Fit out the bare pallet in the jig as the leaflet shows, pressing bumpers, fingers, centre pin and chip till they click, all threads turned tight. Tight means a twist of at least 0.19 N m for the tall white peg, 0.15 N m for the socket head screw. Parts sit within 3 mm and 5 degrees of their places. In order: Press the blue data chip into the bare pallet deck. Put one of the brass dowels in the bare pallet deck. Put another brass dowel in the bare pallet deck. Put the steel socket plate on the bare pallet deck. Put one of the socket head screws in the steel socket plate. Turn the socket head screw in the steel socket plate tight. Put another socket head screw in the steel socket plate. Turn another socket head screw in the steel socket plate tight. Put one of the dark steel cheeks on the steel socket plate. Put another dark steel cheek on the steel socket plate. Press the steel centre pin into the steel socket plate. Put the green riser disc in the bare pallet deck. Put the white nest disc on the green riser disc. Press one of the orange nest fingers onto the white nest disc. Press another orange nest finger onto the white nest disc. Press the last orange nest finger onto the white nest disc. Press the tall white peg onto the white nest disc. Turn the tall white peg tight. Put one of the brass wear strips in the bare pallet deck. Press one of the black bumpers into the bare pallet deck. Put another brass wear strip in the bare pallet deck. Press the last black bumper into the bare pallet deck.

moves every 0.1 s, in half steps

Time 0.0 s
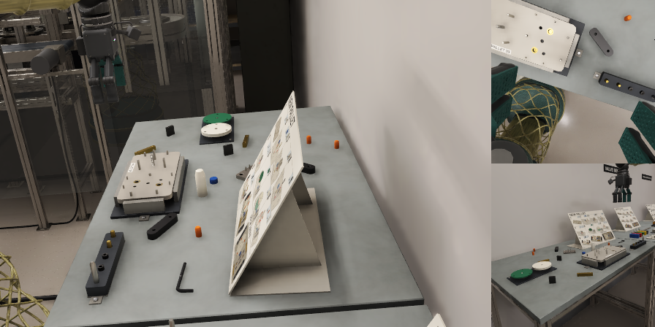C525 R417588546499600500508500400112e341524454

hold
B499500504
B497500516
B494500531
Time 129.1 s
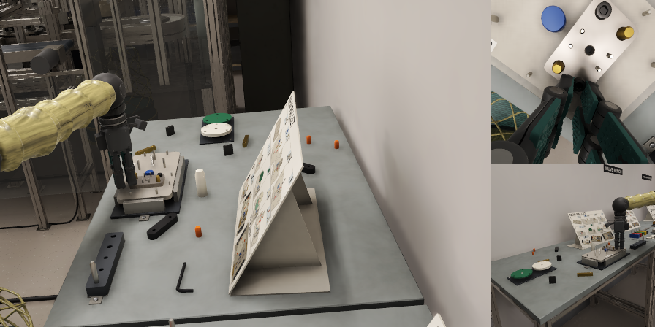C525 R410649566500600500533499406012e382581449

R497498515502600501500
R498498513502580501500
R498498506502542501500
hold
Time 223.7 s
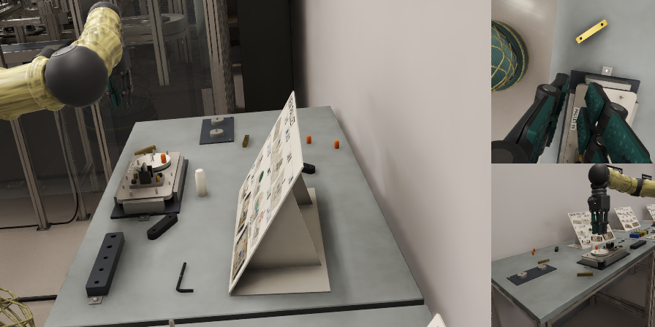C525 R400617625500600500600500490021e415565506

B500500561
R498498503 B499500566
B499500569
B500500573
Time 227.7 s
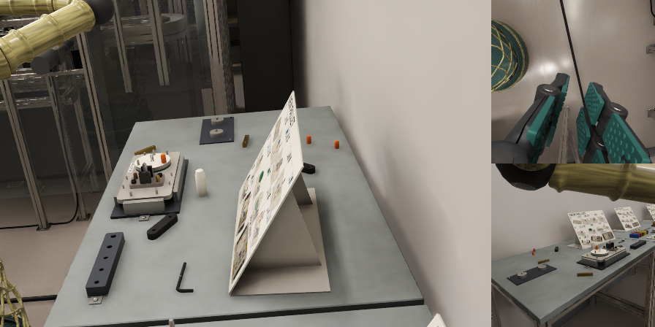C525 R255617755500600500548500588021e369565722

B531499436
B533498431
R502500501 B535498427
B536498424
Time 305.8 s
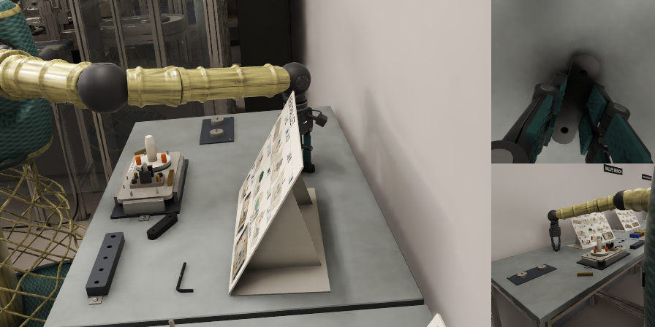C525 R522660600500600500435500424024e413584551

R488456496500496500500
R474442492500490500500e476490476
R452432481500486500500e461498458
R430428471499482502500
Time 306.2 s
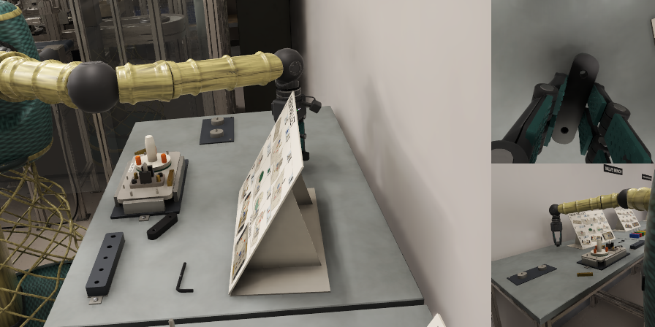C525 R516649598501600500440500420024e407583545

R413432461500478503500
R397444455500476503500
R388454451500478503500
R384464450500478503500
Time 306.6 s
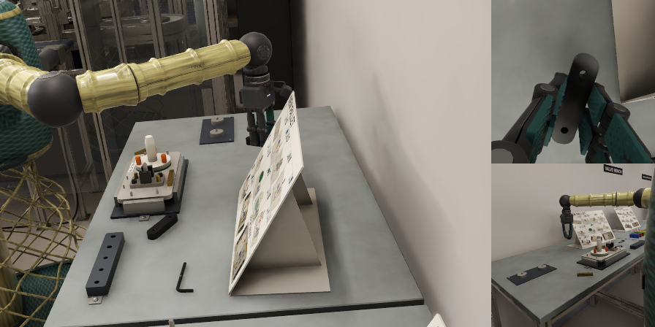C525 R495636588501600500454500411024e389584529

R381474451500476503500
R380482452499476502500
R381488451499476502500
R378492451499476504500
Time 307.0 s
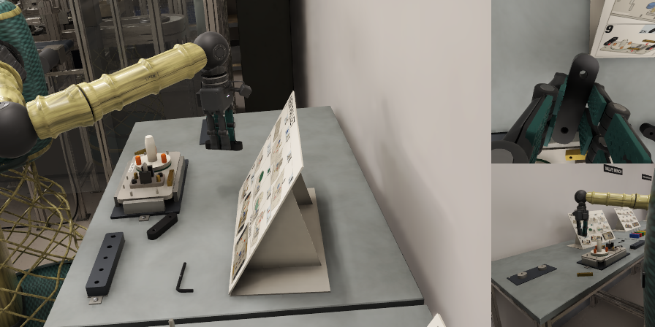C525 R470632576502600500470501405024e367594516

R377500453499476504500e391548460
R378508454499476502500
R378514454499476502500
R382518456499478502500
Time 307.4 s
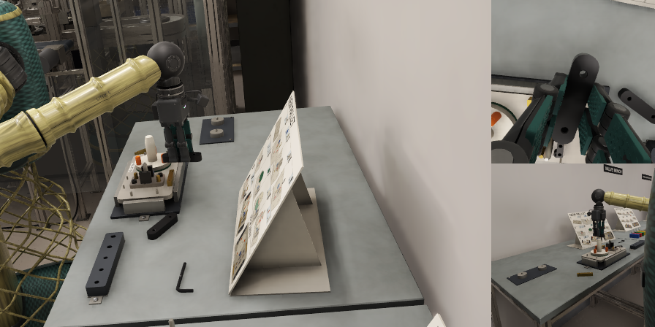C525 R445634565502600500488500401024e342605509

R394528460498480503500
R410534468499480504500
R434538478500484503500e413516495
R456538486499490502500e435492496
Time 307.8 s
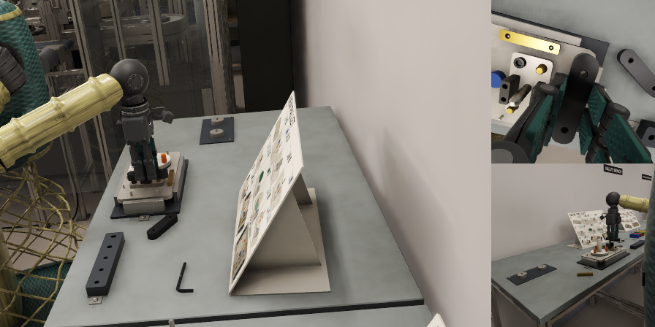C525 R426641557501600500502500400024e320612507

R477526491e461488497
R492512497500498500500e486494500
hold
hold
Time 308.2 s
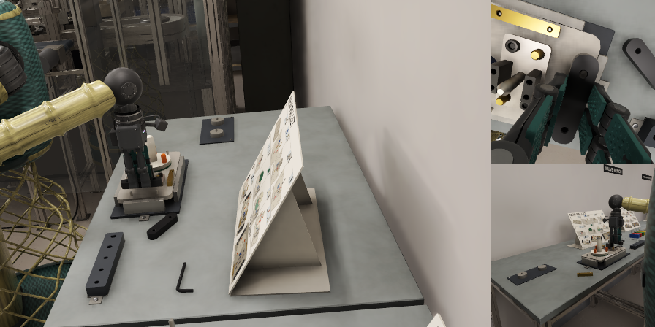C525 R423644556500600500504500400024e316610506

R501502498
hold
hold
hold
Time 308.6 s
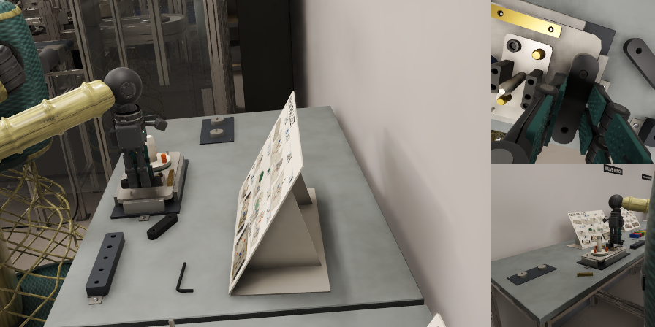C525 R423644556500600500504500400024e315610506

R502502497
R503500500
hold
hold
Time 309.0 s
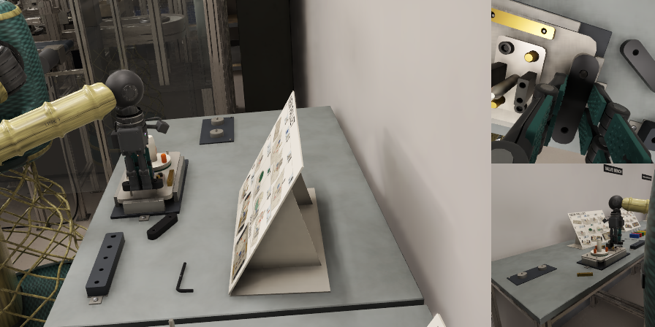C525 R424645555500600500504500400024e316610506

hold
R494496508
R495498511
R497502508
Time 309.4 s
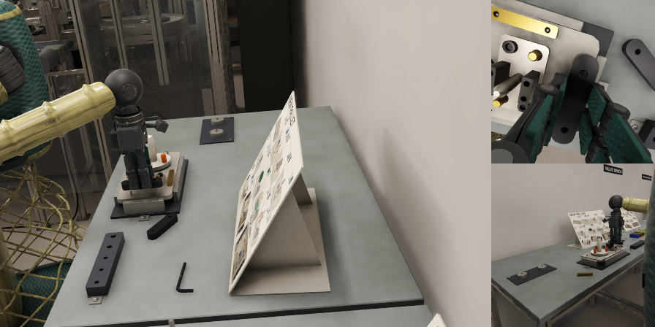C525 R423645556500600500504500400024e316610506

R498508503
R499510502500498500500
R499512502
R500516500
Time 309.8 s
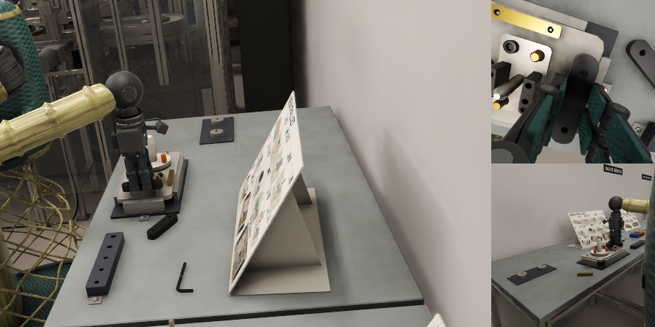C525 R423647557501600500505500400024e315610506

R498522499
R500524497
R500532497
R500534497
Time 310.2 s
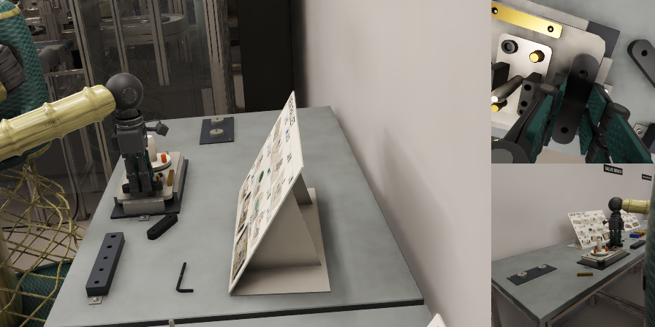C525 R423648557501600499505499400024e315610506

hold
hold
R501530498
R501528498
R500516500
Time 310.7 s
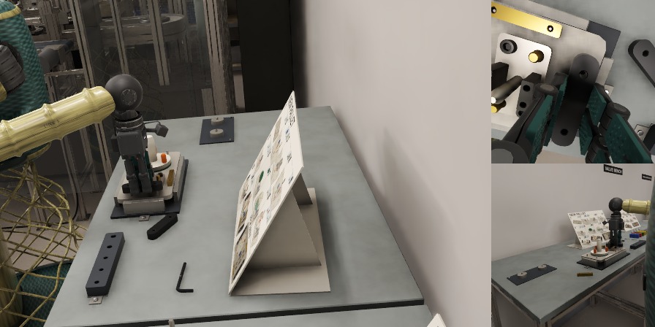C525 R423648557501600500505499400024e315610506

R499502502
R499488504
R498476506
R498478506
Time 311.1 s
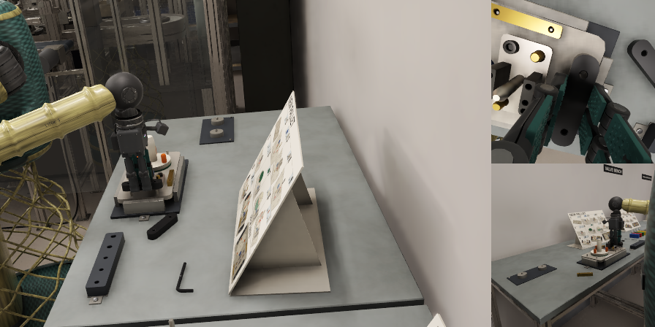C525 R423647557501600500505500400024e315610506

hold
hold
hold
hold
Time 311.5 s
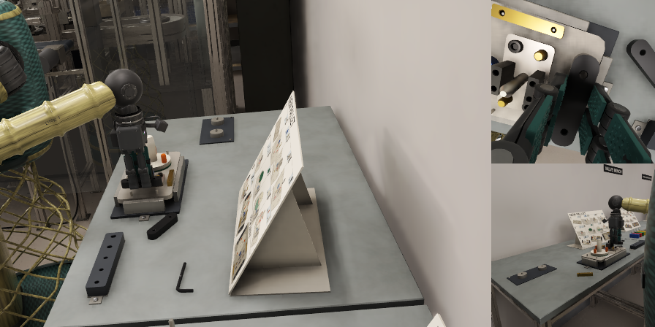C525 R423645557500600500505500400024e316610506

R498498503
R497498505
R497496508
hold
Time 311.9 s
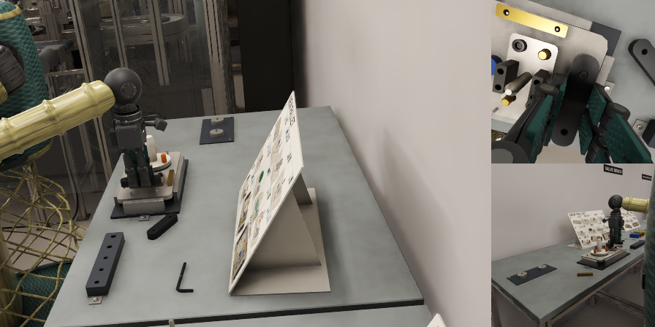C525 R422645558500600500505500400024e316610506

hold
hold
R502502494
R502502490
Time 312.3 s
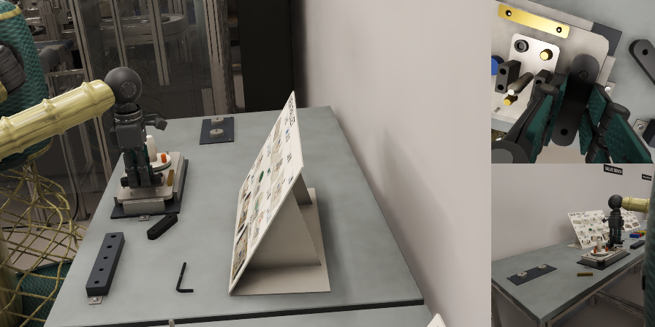C525 R422645558500600500505500400024e316610506

R504500488499502502500
R504500491
R502500497500500500500
hold
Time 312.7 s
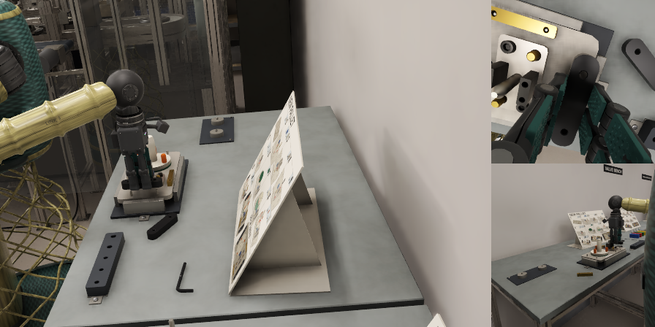C525 R423645556500600500504500400024e316609506

hold
R500508503
R500518503500502500500
R500518503
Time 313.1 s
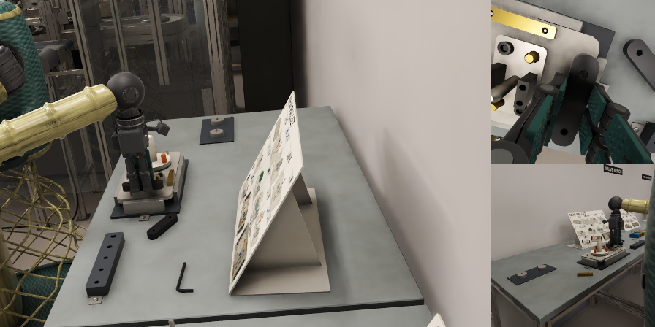C525 R423647556500600500504500400024e315609506

R499512502
R499514502
R500520500e499508502
R500524500
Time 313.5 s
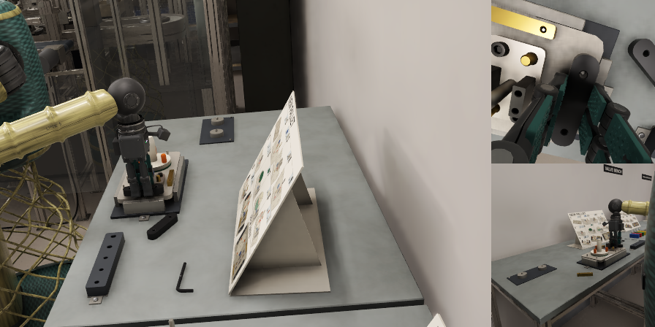C525 R423651556500600500503500400024e315610506

R501522498
hold
hold
R500508500
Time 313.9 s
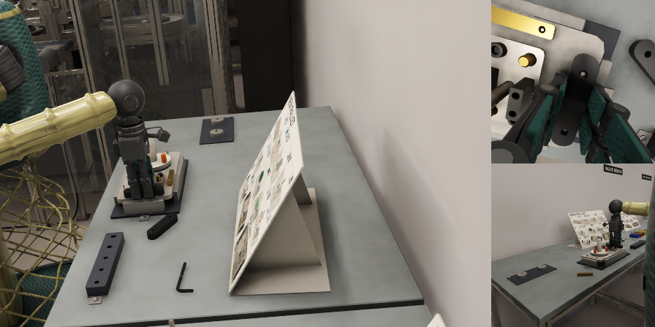C525 R423651556501600501503501400024e314610506

R500500500
R500498500
R500496500
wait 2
R500498500499500502510
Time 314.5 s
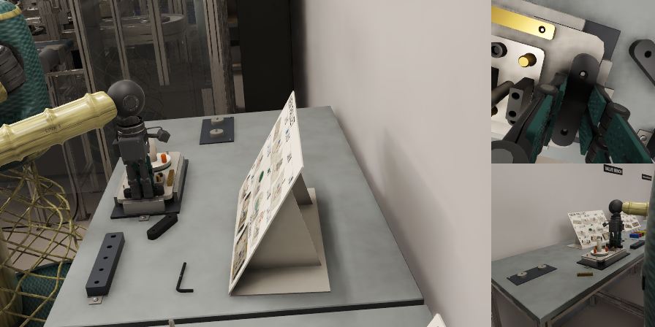C525 R423651556501600501503501400024e314611506

R500498500499500502508
R500498500
hold
R499486502
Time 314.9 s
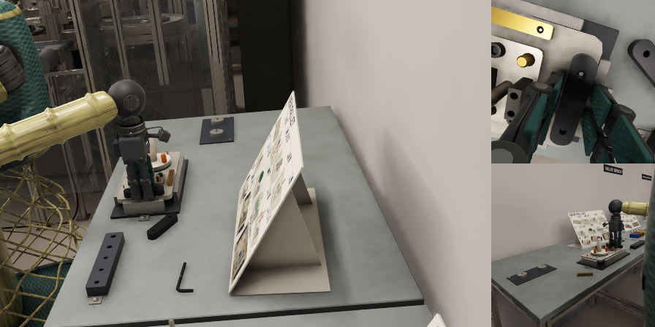C525 R424651556500600500503500400032e315610506

R499462502
R499458502
hold
R499494502
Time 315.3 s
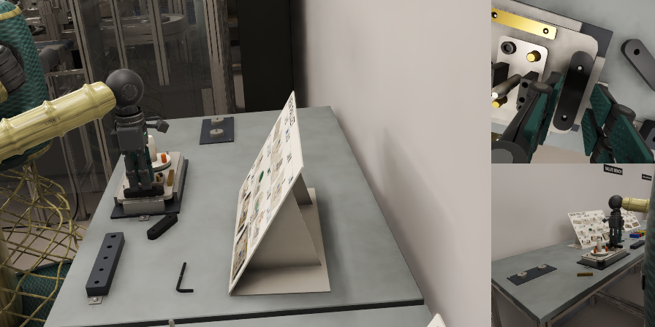C525 R423645556500600500503500400032e316610506

hold
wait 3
R500500500
hold
hold
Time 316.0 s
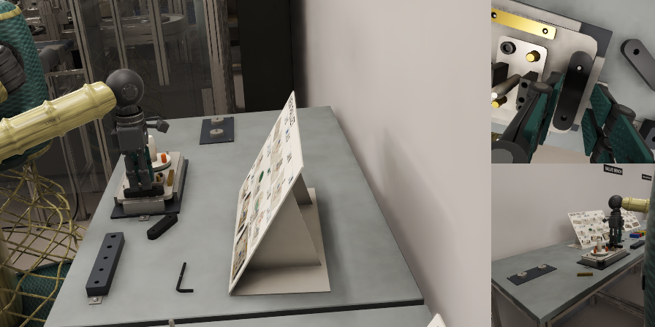C525 R424645555500600500503500400032e316610506

hold
R499472502
R499442502e513482499
R499422502e511450495
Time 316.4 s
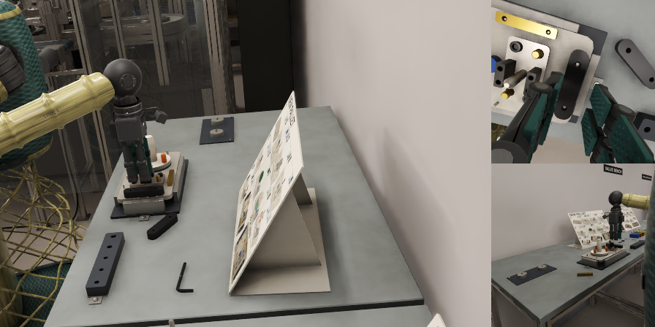C525 R424637555500600500503500400032e317608506

R499416504e509442494
R499424504e514450498
R499442504e507462497
R499468504e506482499
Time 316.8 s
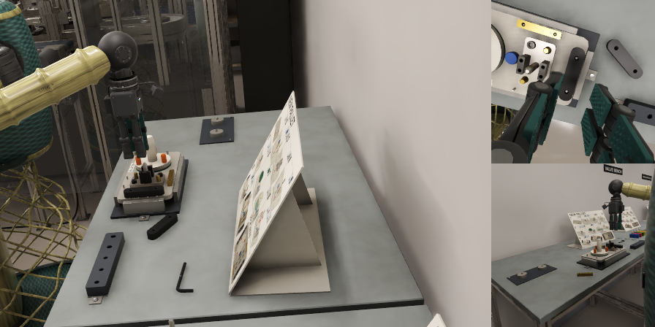C525 R424623555500600500503500400032e318598505

Re504490501
R499500502
hold
hold
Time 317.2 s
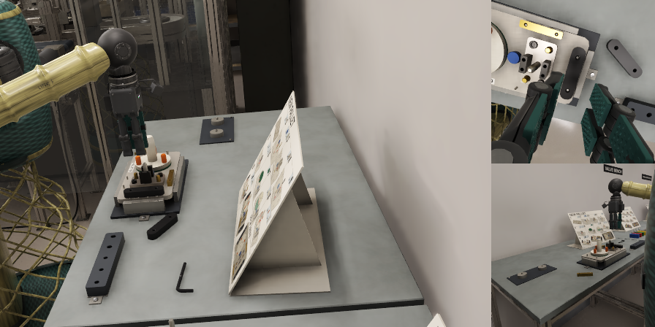C525 R423622556500600500503500400032e319596505

hold
hold
R501500498
R500500500
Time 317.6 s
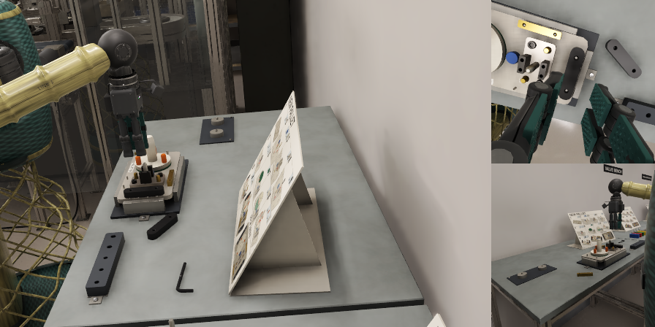C525 R424623555500600500503500400032e319596505

hold
hold
hold
B498500495
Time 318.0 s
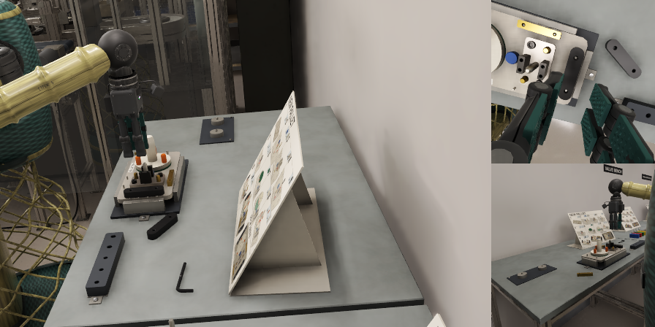C525 R424623555500600500503500400032e319596505

B491500482
B482501464
R490496498 B475501450
R491496496 B471501443
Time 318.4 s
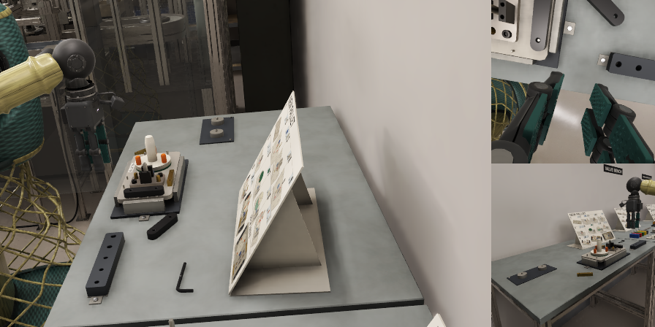C525 R399623535500600500491500400032e295596499

R497498500 B471501443
B475501449
B482501462
R503498510 B490500480
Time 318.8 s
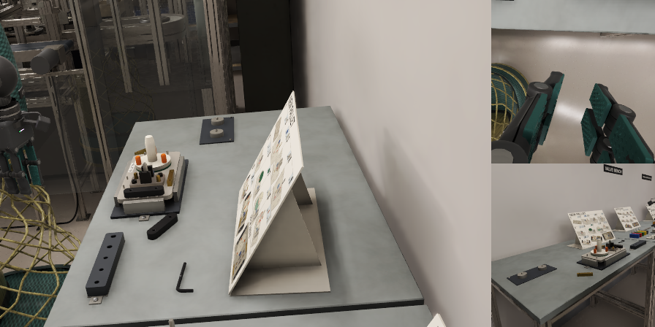C525 R370623515500600501478501402032e258597495

R508498513
hold
hold
hold
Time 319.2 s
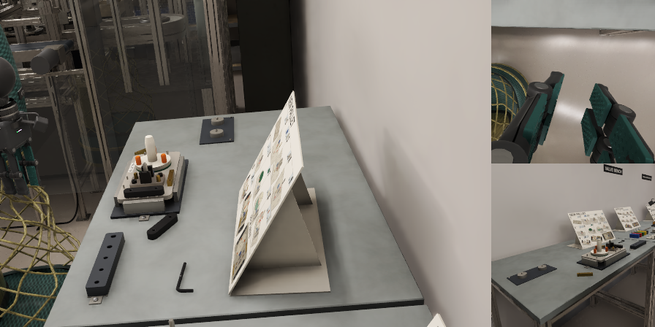C525 R370623516500600500478500403032e256596494

hold
hold
hold
R500502500
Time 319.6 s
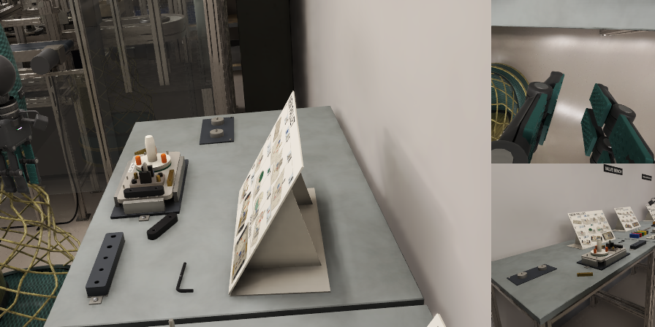C525 R370622517500600500478500402032e256596494

hold
R501504498500500500540
R505500513500490500540
R512496538500478500540
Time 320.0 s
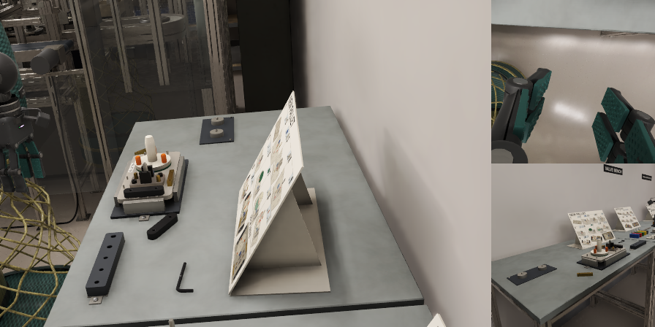C525 R370622519500600500481500402058e257596494

R524490563500466500530
R536488581500456500500
R556486591500448500500
R574486593502444501500
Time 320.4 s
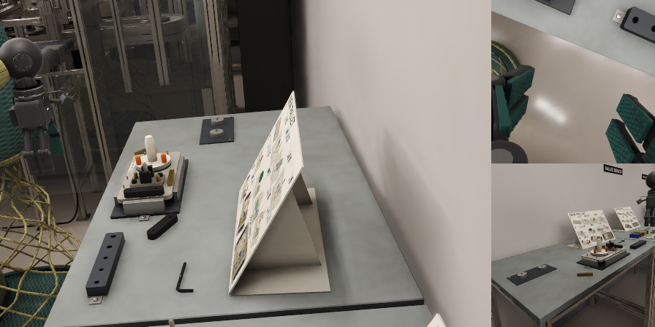C525 R380619538500600500518500402088e270595492

R581488596502442501500
R579492600500442500500
R570496605501440498500
R562500610501440498500
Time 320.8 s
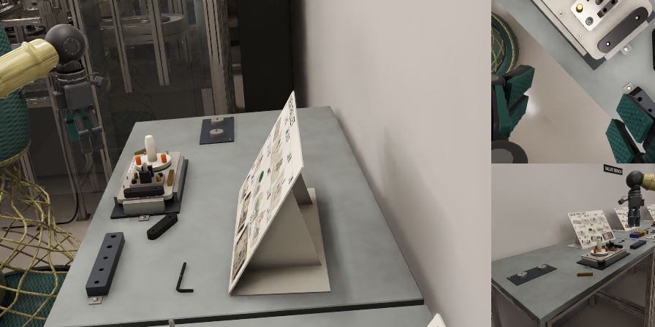C525 R396618559499600500559500419088e298591492

R554504614501442498500
R550506616500442500500
R542510618500442500500
R534516619501442498500
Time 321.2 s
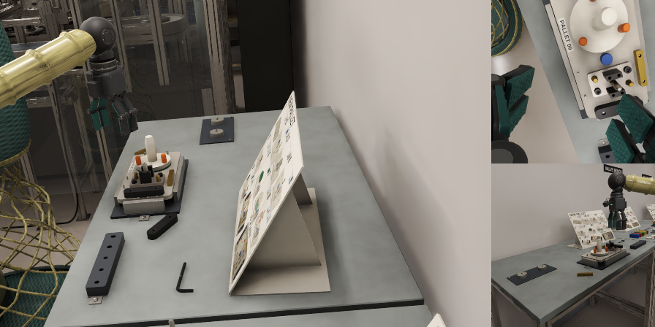C525 R407620584499600499588500452088e323587498

R525520620501442498500e603496538
R517522622501442498500
R510528622501442498500
R504532620501442498500
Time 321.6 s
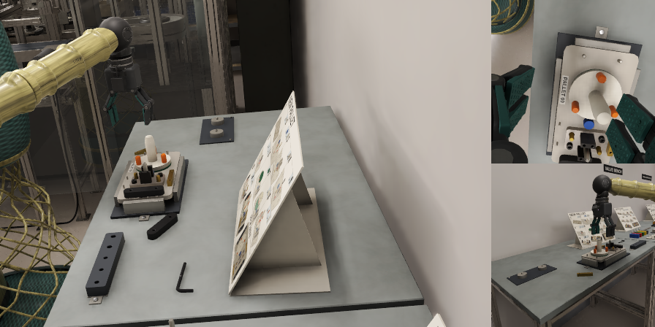C525 R410625610500600499600500494088e346586507

R495542619502442501500e590506553
R488550614502442501500e586516558
R484560606501442498500e577522557
R477568599501442498500e570526554
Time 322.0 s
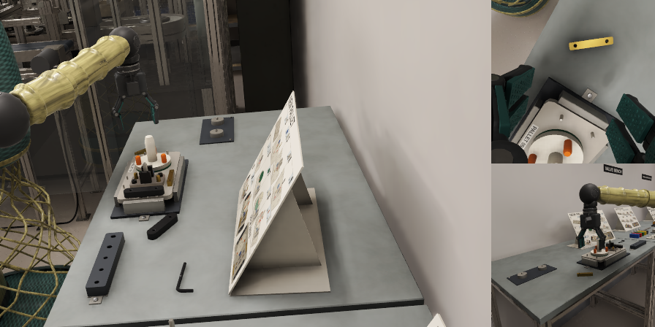C525 R407637634500600499593501538088e365589520

R477572584503446500500
R480570567503454500500
R487560547501464498500
R493546531500474500500
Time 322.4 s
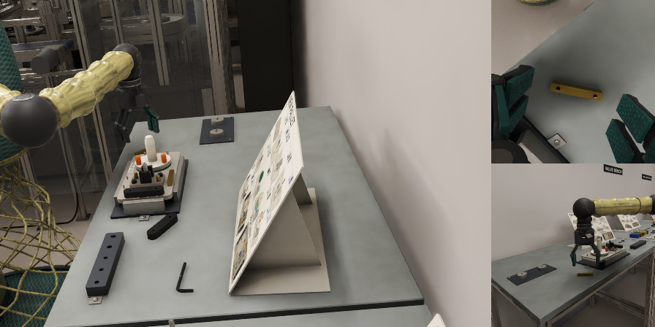C525 R404651647500600499576501565088e376594530

R497526518500484500500
hold
hold
hold
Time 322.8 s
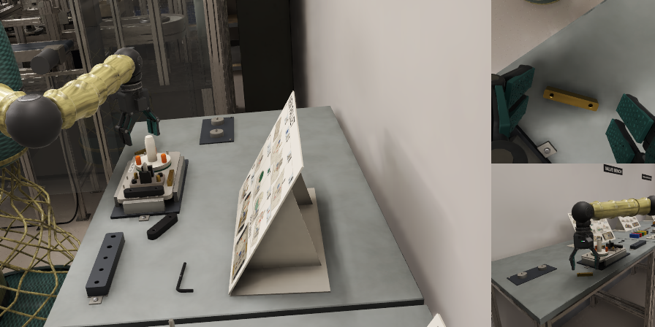C525 R404653649500600499572501569088e378595532

hold
hold
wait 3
R499522504e502516501
R498542506501500498500e500526500
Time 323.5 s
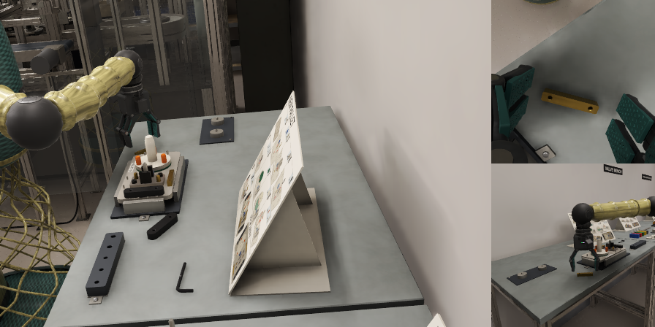C525 R403656649500600500573500569088e378596532

R499546504e500524503
R499536502e498518499
R499520502e498512499
Re500500500
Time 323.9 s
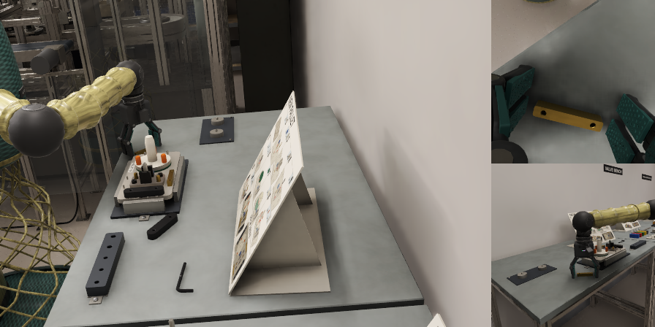C525 R403663650500600500573500569088e378600532

hold
hold
R500500500500500500460
R500500500500500500460
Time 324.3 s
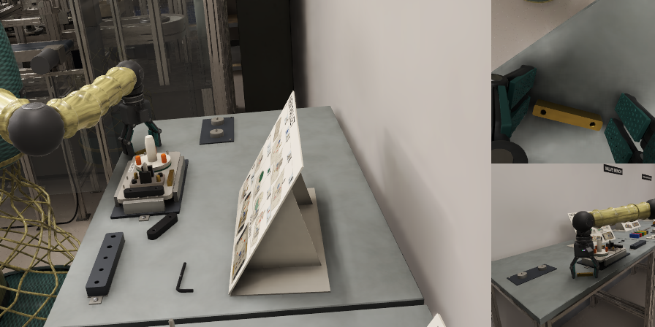C525 R404663650501600500573499569085e378600532

R500500500500500500460
R499500502500500500460
R499498502500500500490
R499486502500500500490
